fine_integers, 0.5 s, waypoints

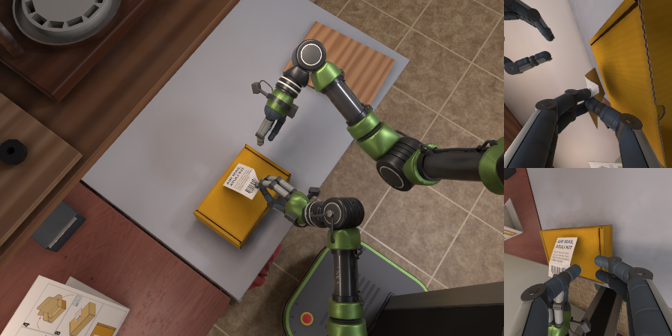R 559 -133 925, 0 50 -86, 1 -86 -50, 20, tips 0 -19 146, 12 18 146, -12 18 146. L 491 -29 895, 97 -2 -24, -21 44 -87, 0, tips 0 3 144, 12 -4 145, -12 -5 145. Base. Camera 330 244 1994, 18 -26 -95, -81 -59 0
55854,-13320,92505,-26145,-166,23,1970,0,-1891,14551,1151,1790,14648,-1152,1788,14636,49086,-2868,89518,-9917,16131,-7978,0,0,346,14362,1152,-436,14519,-1151,-506,14525,0,0,0

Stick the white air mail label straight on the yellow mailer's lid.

56838,-7632,89867,-26149,-165,25,2032,0,-1870,14515,1151,1844,14594,-1152,1833,14615,49140,-2663,87904,-10423,17269,-7650,0,0,-347,14069,1152,140,14227,-1152,262,14153,7,4,0
